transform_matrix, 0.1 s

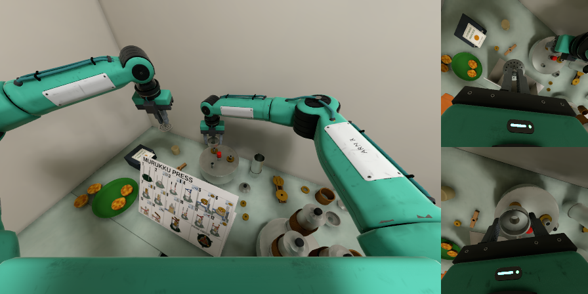R 675 38 180, -1 -1 -100, -2 -100 1, 64. L 593 219 378, 18 0 -98, -2 -100 0, 11. Base. Head 0 47. Camera 137 3 721, 68 0 -73, 0 -100 0
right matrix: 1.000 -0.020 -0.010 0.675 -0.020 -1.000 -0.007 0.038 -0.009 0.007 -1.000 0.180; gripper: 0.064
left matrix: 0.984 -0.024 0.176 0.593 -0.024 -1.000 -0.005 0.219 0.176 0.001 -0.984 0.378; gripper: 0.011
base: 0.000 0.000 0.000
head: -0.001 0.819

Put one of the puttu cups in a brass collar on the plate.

right matrix: 1.000 -0.021 -0.006 0.677 -0.021 -1.000 -0.003 0.037 -0.006 0.003 -1.000 0.178; gripper: 0.054
left matrix: 0.984 -0.024 0.176 0.593 -0.024 -1.000 -0.003 0.218 0.176 -0.001 -0.984 0.379; gripper: 0.000
